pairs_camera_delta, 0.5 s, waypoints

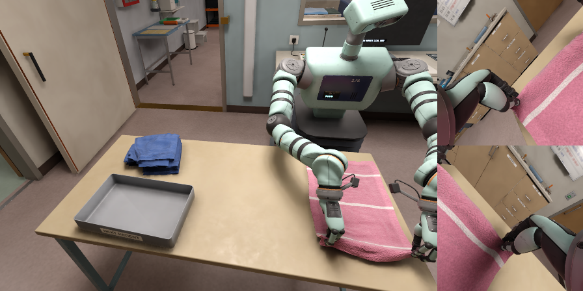R 306 256 647, 5 83 55, -13 55 -82, 0, tips 12 31 105, 18 43 106, 3 45 106. L 504 275 598, 3 84 55, 26 -54 80, 0, tips 13 -30 104, 18 -42 105, 3 -43 106. Base. Camera 653, -5 -80 -60

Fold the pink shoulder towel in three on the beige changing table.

R: position x=+1 y=-6 z=+0 rotation rx=-0.4 ry=-0.1 rz=+0.1 thumb thumb_x=+8 thumb_y=+45 thumb_z=-31 index index_x=-3 index_y=-29 index_z=-19 middle middle_x=+1 middle_y=-17 middle_z=-11 | L: position x=+0 y=-7 z=-1 grip=-1 thumb thumb_x=+7 thumb_y=-41 thumb_z=-27 index index_x=-5 index_y=+30 index_z=-20 middle middle_x=+1 middle_y=+16 middle_z=-11 | base forward=+0 left=+0 turn_left=+0.0
